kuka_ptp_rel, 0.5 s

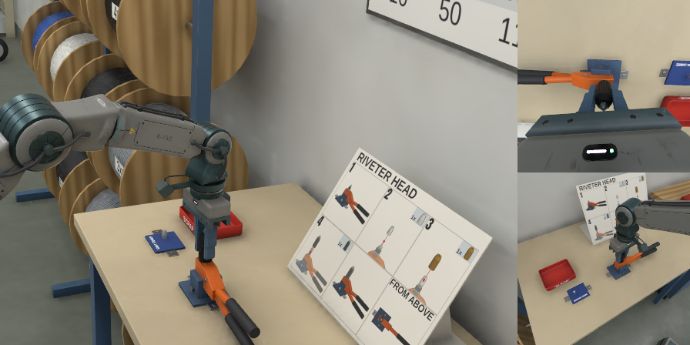R joints 15 48 15 65 -12 69 10, 696 -82 953, 0 0 -100, 19 98 0, 27. Torso joints 487. Camera -161 -1103 1703, 64 66 -40, 73 -68 6

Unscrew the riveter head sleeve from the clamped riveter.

PTP_REL {A1 6.11, A2 1.65, A3 12.34, A4 0.37, A5 -9.90, A6 1.32, A7 -58.54}
GRIP(0.0)
